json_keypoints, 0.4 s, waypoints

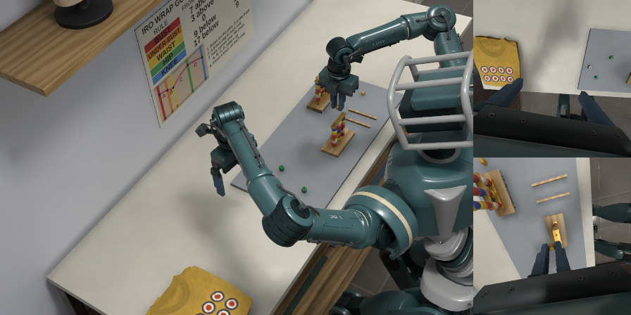R 432 -139 961, 1 0 -100, -99 -15 -1, 13. L 390 342 1087, 0 0 -100, 0 -100 0, 110. Base. Camera -439 1055 2289, 52 -46 -72, -73 -68 -10
{"right": {"points": [430.7, -138.9, 1080.6, 448.5, -136.3, 960.8, 415.8, -141.2, 960.4]}, "left": {"points": [389.7, 342.3, 1207.1, 389.8, 277.1, 1087.2, 389.7, 407.1, 1087.1]}, "base": [0.0, 0.0, 0.000]}

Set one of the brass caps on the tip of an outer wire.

{"right": {"points": [421.1, -149.7, 1084.3, 431.8, -148.5, 964.3, 411.5, -151.5, 964.2]}, "left": {"points": [389.9, 342.2, 1206.9, 390.1, 277.2, 1086.9, 389.9, 407.2, 1086.9]}, "base": [0.0, -0.1, 0.000]}
